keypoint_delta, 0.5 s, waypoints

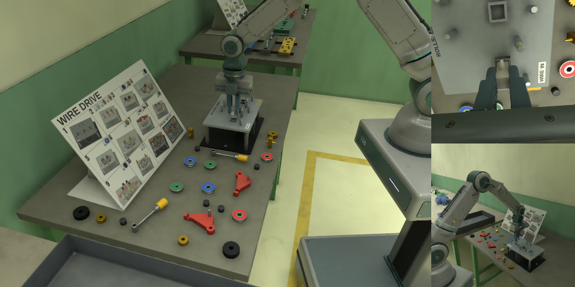R 53 545 950, 1 100 0, 95 -1 -31, 13. Base. Camera 677, -1 58 81, 100 1 0

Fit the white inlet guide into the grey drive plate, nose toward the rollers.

R499511499513500496489500504 B500500500
